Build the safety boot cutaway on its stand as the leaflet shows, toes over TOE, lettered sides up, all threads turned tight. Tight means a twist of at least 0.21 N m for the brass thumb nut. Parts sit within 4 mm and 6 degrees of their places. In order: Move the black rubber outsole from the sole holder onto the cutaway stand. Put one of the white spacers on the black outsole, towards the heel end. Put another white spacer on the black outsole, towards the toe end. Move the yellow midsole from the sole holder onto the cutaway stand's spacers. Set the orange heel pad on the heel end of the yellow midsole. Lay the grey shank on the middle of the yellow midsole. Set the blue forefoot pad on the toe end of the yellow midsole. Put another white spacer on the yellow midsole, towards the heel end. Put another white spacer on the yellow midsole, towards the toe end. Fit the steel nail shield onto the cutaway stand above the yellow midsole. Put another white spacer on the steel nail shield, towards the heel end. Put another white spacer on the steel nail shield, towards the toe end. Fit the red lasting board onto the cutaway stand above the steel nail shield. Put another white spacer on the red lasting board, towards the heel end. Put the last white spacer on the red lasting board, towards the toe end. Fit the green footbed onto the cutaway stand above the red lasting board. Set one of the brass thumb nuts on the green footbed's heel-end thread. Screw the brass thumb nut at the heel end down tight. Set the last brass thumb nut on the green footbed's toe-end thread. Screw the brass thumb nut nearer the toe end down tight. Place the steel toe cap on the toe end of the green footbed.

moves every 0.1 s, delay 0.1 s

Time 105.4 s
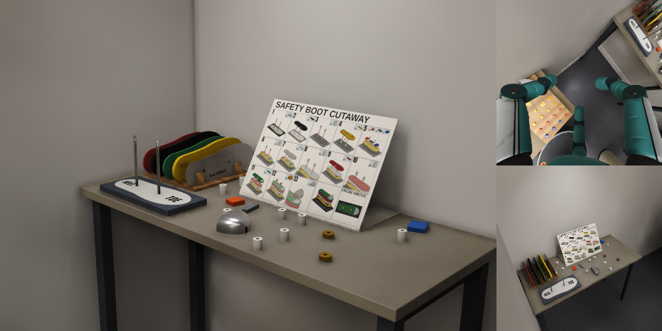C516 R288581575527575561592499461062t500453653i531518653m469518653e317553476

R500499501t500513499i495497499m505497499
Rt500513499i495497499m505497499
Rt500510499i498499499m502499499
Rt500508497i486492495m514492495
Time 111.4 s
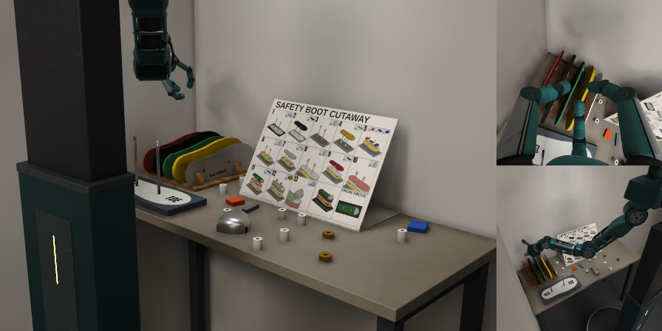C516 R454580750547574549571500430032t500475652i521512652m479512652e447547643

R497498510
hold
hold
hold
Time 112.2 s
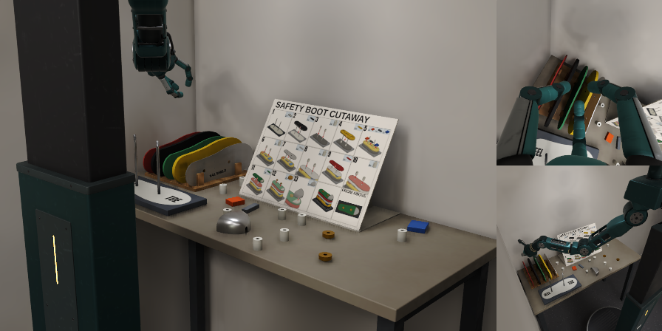C516 R452580754547574548572500431032t500475652i521512652m479512652e446542649

R500523500e500521500
R500527500e500523500
R500527500e500523500
R500524500e500522500
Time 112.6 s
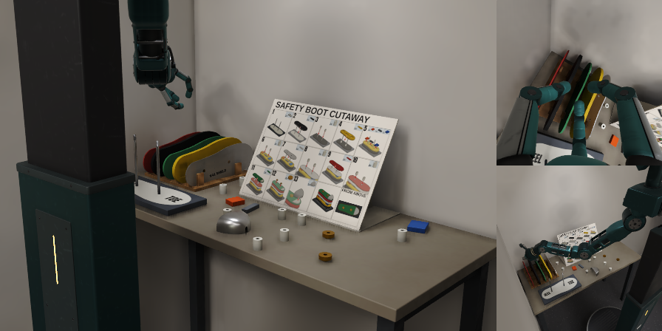C516 R452589754547574548572500431032t500475652i521512652m479512652e446550649

R500521500e500521500
R500521500e500521500
R500521500e500522500
R500521500e500523500
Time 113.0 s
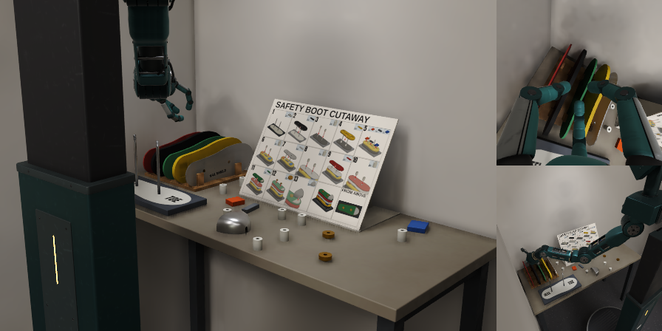C516 R452599754547574548572500431032t500475652i521512652m479512652e446559649

R500522500e500523500
R500522500e500522500
R500522500e500522500
R500521500e500522500
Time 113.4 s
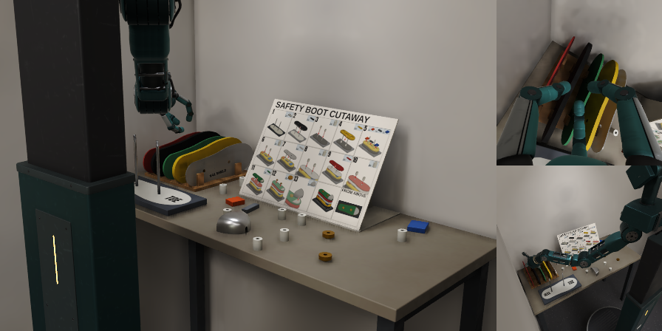C516 R452609754547574548572500431032t500475652i521512652m479512652e446568649

R500519500e500522500
R500514500e500520500
R500507500e500512500
hold
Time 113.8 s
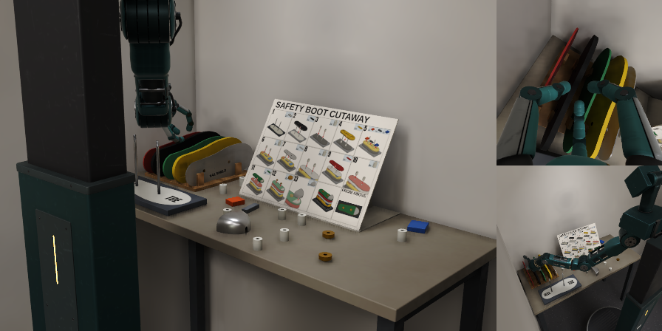C516 R452615754547574548572500431032t500475652i521512652m479512652e446577649

hold
hold
hold
R502510502
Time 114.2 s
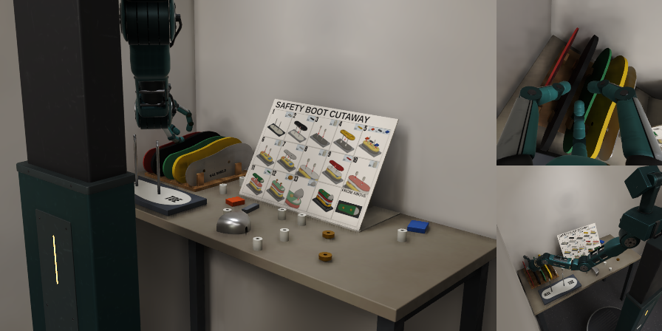C516 R452615754547574549572500431032t500475652i521512652m479512652e446578649

R505518504
R506522505500501501500
R506519505
R504513503
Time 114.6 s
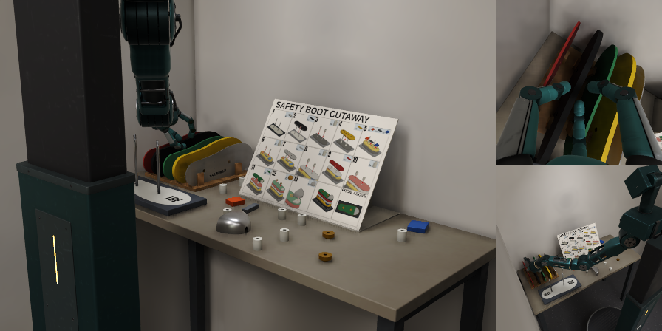C516 R454622756547574548571500430032t500475652i521512652m479512652e447576650

hold
hold
hold
Rt500505500i496498500m504498500
hold
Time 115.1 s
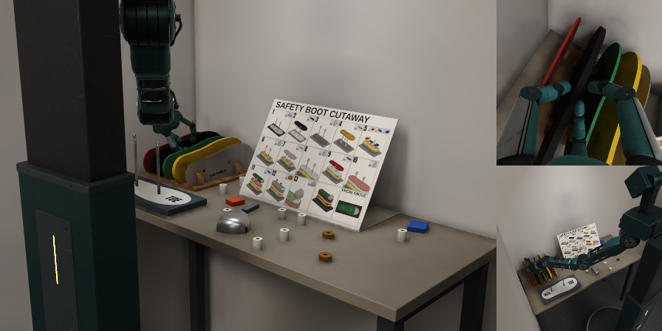C516 R455624757547574548571501430032t500475652i521512652m479512652e447575651

Rt500505500i496498500m504497500
Rt500505500i496498500m504497500
Rt500505500i496498500m504497500
Rt500505500i496498500m505497500
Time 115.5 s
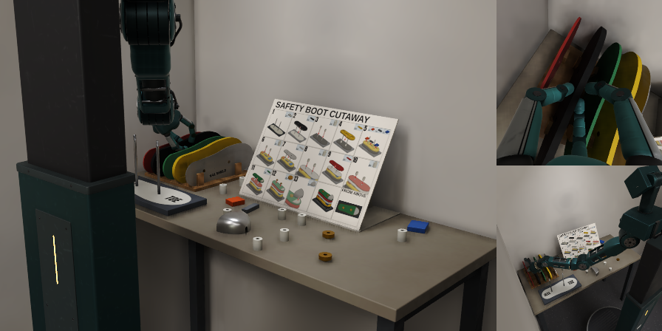C516 R455624757546574548571501430020t500482653i516509652m484509653e447575651

R500500500t500499500i496498500m505497500
Ri495497500m501500500
hold
Ri495497499
Rt500507497i493496496m509495496
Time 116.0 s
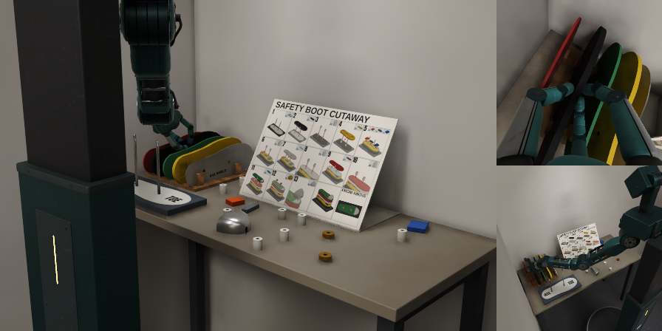C516 R454624757546574548571501430015t500481653i512507653m487507653e447575651

Rt500520490i480488485m523487485
Rt500529482i469482473m533481473
Rt500532479i470482472m530482473
R500494500t500533479i472483475m528483475
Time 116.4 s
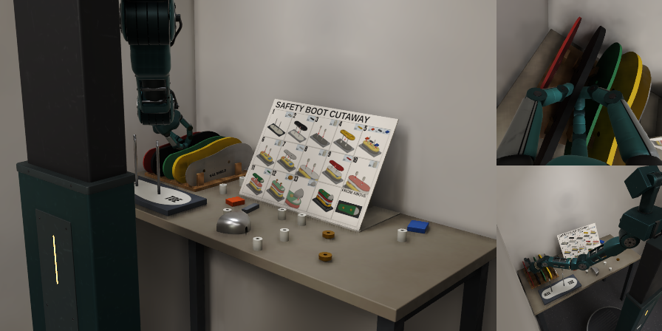C516 R455625757546574548571501430004t500482652i506503649m494503650e447575651

R500484500t500532480i473483475m527483475
R500472500i473483476m527483476
R500464500i474483476m529483473
R498462498501499499500i471483472m529483472
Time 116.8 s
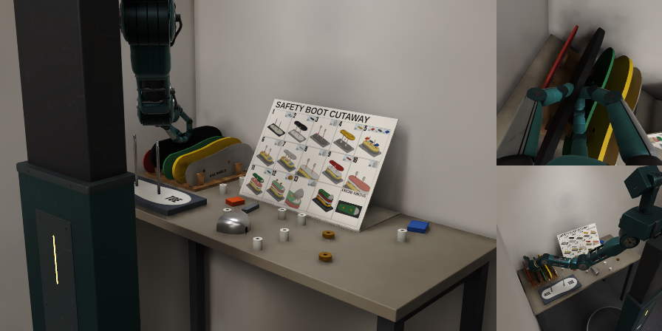C516 R455617757546575548572501430004t500482652i505503649m494503649e447576651

R495463495503497497500
R494467489504494495500
R496470483504492493500
R501473477505492492500
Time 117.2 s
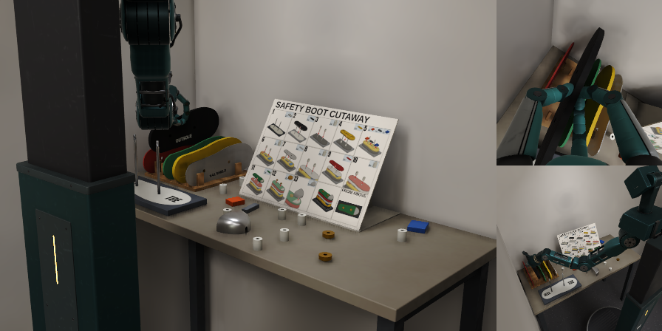C516 R453603754547570554576500434004t500482652i505503649m494503649e447578649

R507476472505491490500
R516479467505490488500
R524482463504490486500
R531486460504490485500
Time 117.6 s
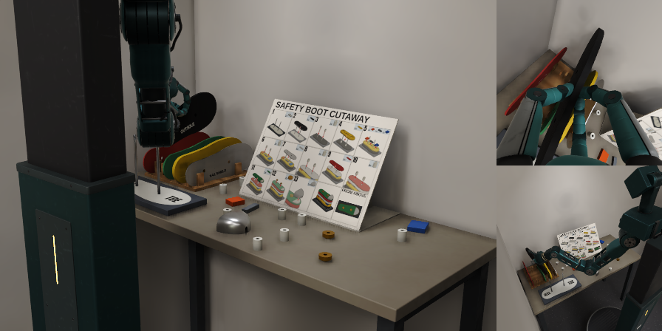C516 R457593742548560564583492445004t500482652i505503649m494503649e449587639

R535489458503491484500
R538492457502491484500
R539495457502492484500
R540497457501492484500
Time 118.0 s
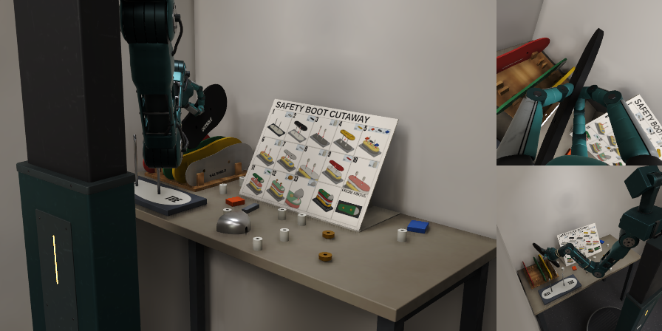C516 R471589726550546573587476456004t500482652i505503649m494503649e455596624

R539499457501493484500
R539500457501493484500
R538502456500493484500
R537503455499494484500
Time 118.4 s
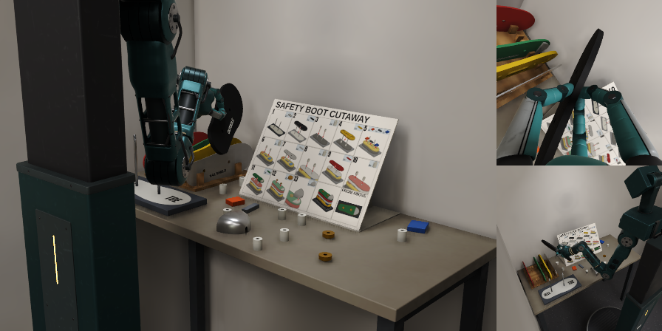C516 R484588710550535579584460464004t500482652i505503649m494503649e459601608

R535504454499495484500
R534505454500496485500
R532506453500496486500
R531507453500497486500
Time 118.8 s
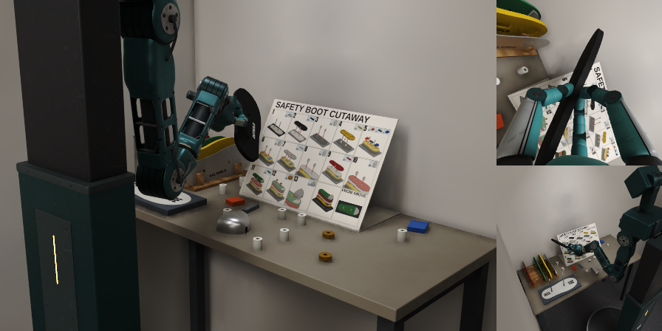C516 R499590692550525583576442472004t500482652i505503649m494503649e457604593

R530508452501498486500
R530509452501500487500
R529509452502502488500
R528510452502504488500
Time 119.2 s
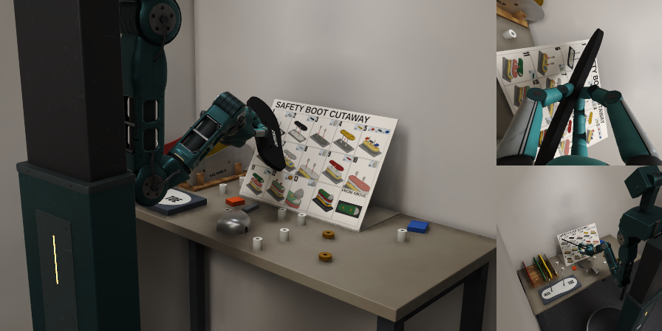C516 R512593670551514585564427474004t500482652i505503649m494503649e449604583

R528510451503505488500
R527510451503507489500
R526510451503508489500
R525512451503510489500
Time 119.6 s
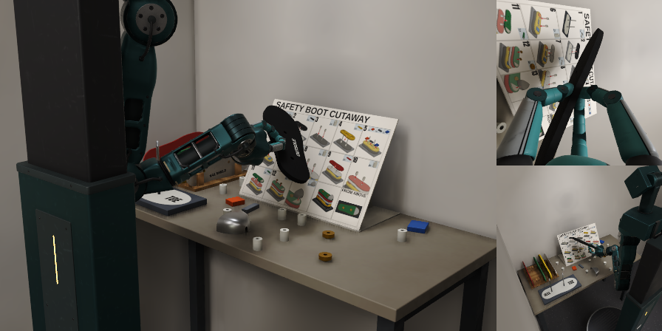C516 R522596652556504582552420468004t500482652i505503649m494503649e439602583

R524512450503511489500
R522513449502513490500
R520513449501513490500
R518515449500514490500
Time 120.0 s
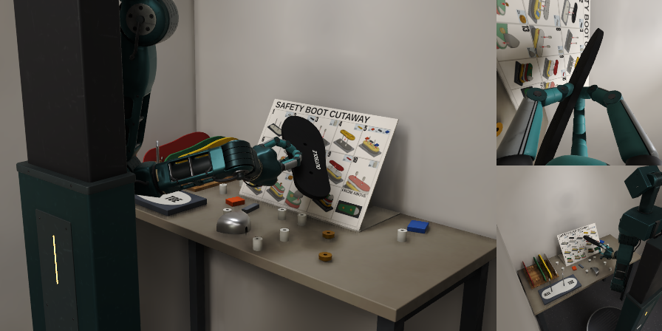C516 R533601629569490572532415459004t500482652i505503649m494503649e435602590

R516516448499514490500
R514518448497514491500
R512519448496514492500
R511520448496514493500
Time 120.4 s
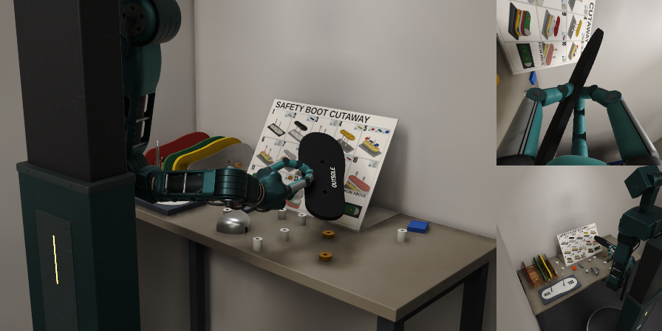C516 R538606610578483561514411457004t500482652i505503649m494503649e436602596

R509521447495514494500
R507522448493513495500
R506523448492513496500
R505525449491512497500
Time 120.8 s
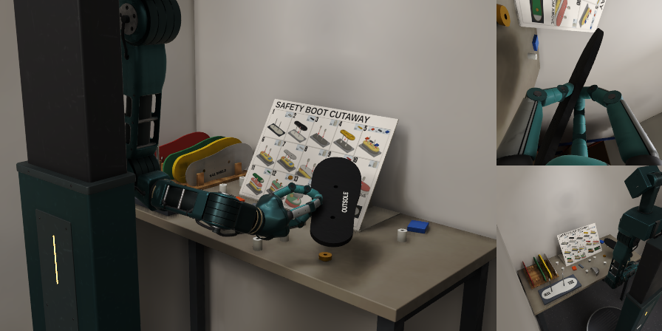C516 R542615589586479547498407463004t500482652i505503649m494503649e442603598

R504526449490511499500
R504526450489509501500
R505527450488507503500
R507528453487505504500
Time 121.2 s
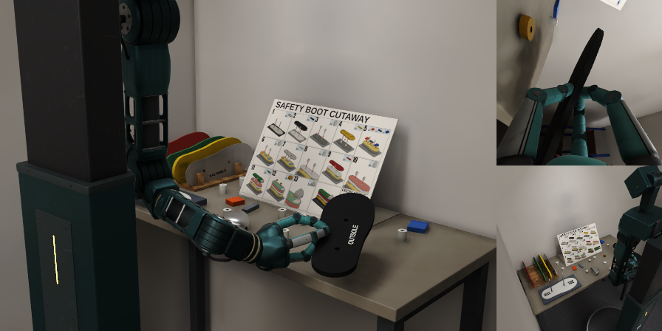C516 R544626565592484536492403479004t500482652i505503649m494503649e450604593

R510528456486502505500
R510525466488500505500
R508521478491500505500
R505515490495500503500
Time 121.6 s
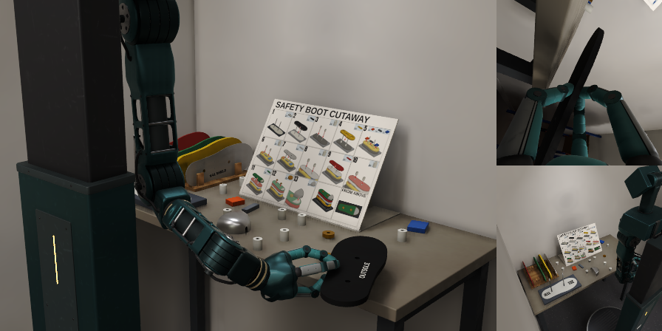C516 R548638549593497536498400496004t500482652i505503649m494503649e458604582

R503507496
hold
R500500500500500500500
hold
hold
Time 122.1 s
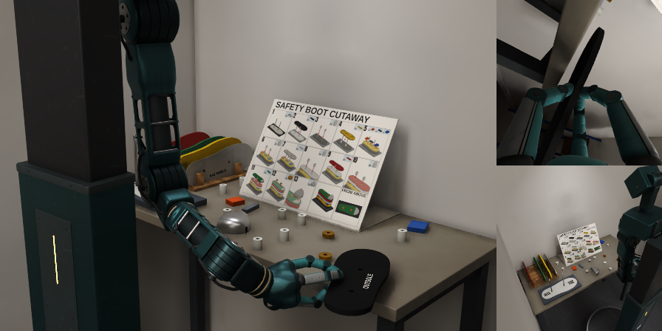C516 R549641547593500536500400500004t500482652i505503649m494503649e460603579

hold
hold
R501505501500499500500
R503511501500498500500
R503513501500498499500
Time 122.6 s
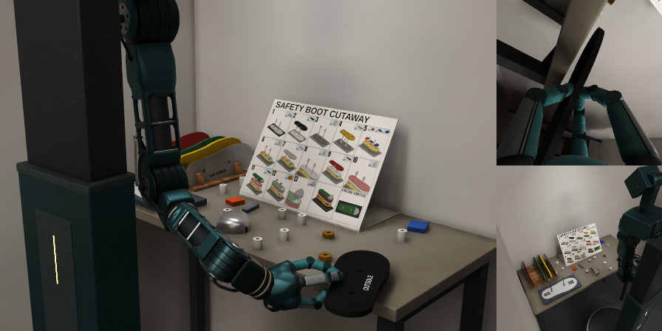C516 R549642548593500537500400500004t500482652i505503649m494503649e460603578

R502512500
R501509500500499500500
R500507500
hold
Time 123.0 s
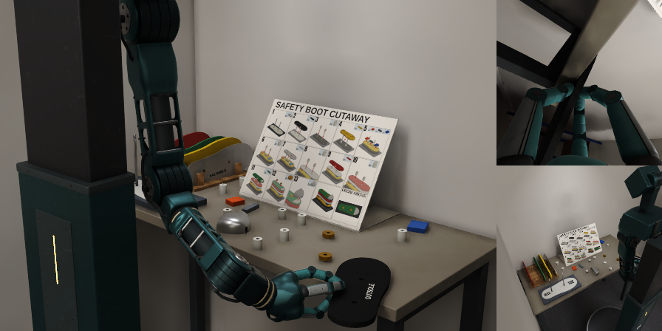C516 R550647548592500539500400500004t500482652i505503649m494503649e463603575

R499504501
hold
hold
Rt500517491i484491488m516491488
Rt500501500i499500500m501500500
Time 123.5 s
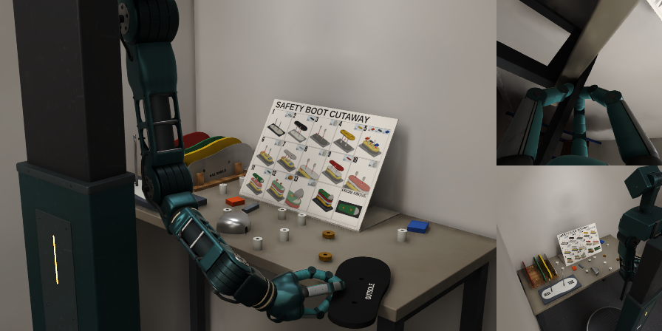C516 R550647548592499539499400499004t500482652i505503649m494503649e463603575

Rt500499500i501500500m499500500
R500504501t500499500i501501500m499501500
Rt500499499i501501499m499501499
Rt500498499i502501499m498501499
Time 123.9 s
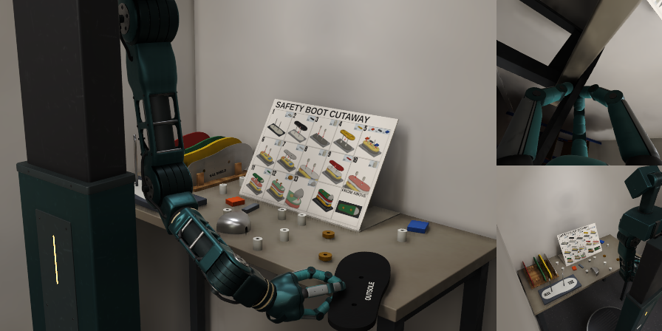C516 R550647547592499539499400499009t500479653i507504650m493504650e463603575

Rt500492499i512507501m488507501
Ri516509502m484509502
Rt500496501i517510503m484509503
Rt500501500m491505502
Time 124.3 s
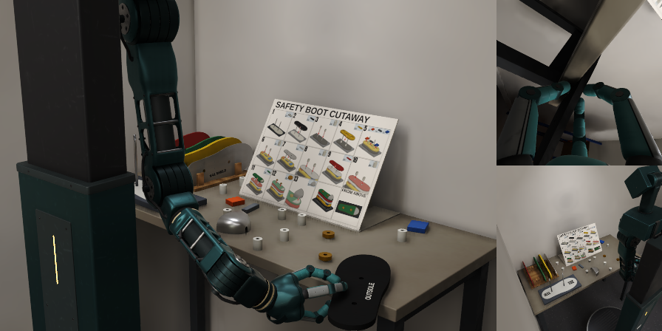C516 R550648548592500539500400500027t500473652i517510650m483510650e463603575

Rt500503500i502501501m499501501
Rt500502500i497498500m502499500
R495500499m503498500
R486500497
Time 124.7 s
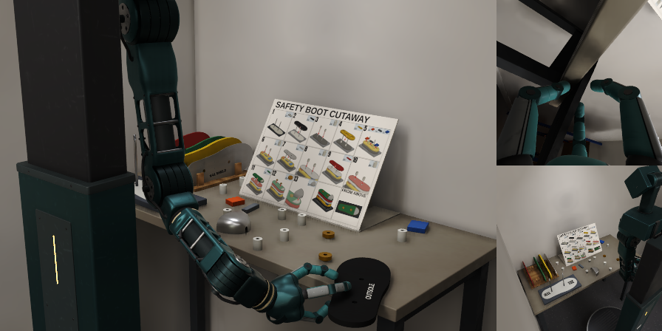C516 R550648548592500539500400500038t500474652i525514652m476514652e463603575

R477500496
R473499495
R473496495
R478491495
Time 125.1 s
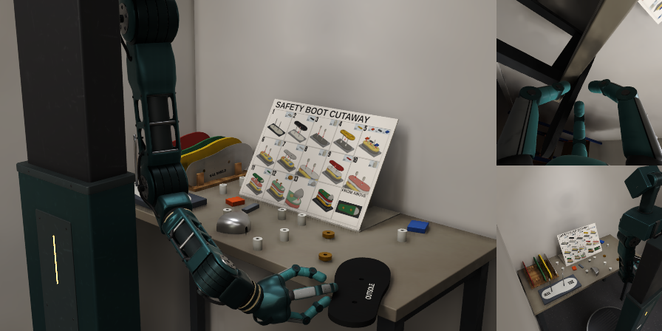C516 R542648546592500539500400500034t500475653i522513652m478513652e460603577

R485486497
R493482499
R498484500
R499491500
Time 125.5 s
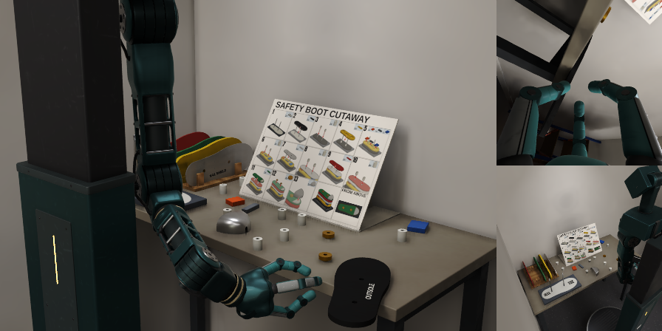C516 R535643545592500539500400500034t500475653i522513652m478513652e458604580

hold
hold
R501500500
R501498500
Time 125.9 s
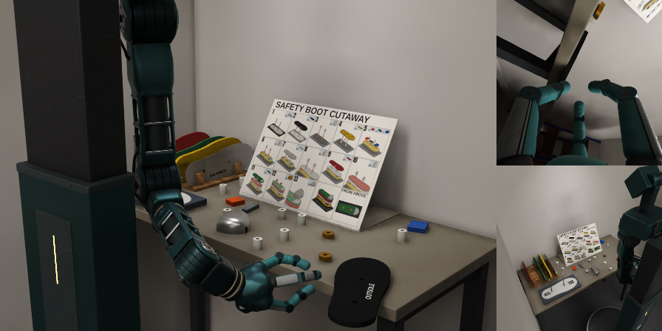C516 R535641545592500539500400500034t500475653i522513652m478513652e457604580

R500492500e500492500
R500484500e500483500
R500476500e500477501
R500472500e499477502
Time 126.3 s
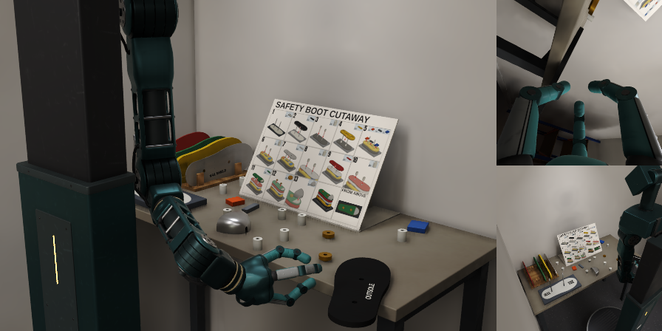C516 R535637545592500539500400500034t500475653i522513652m478513652e457601580

R500474500e499478502
R500478500e500479501
R500480500e500479500
R500480500e500479500
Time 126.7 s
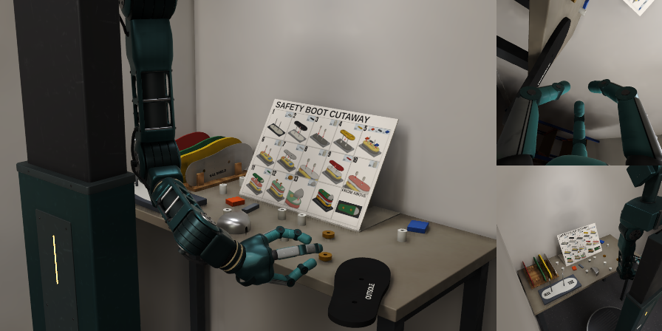C516 R535626545592500539500400500034t500475653i522513652m478513652e457592581

R500483500e500479499
R500490500e501483498
hold
hold
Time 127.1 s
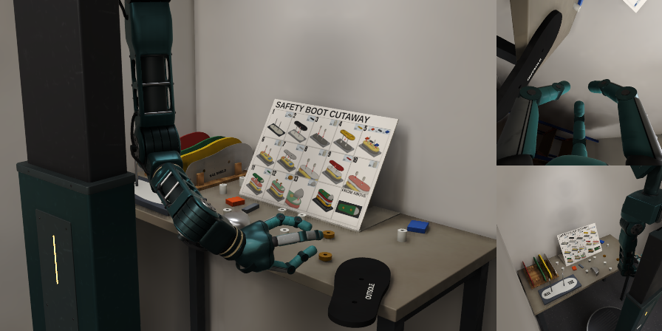C516 R535620545592500539500400500034t500475653i522513652m478513652e457583580

hold
hold
R503501499497498504500t500499500i501501500m498501500
R506503497495496507500t500493500i506503500m494504500
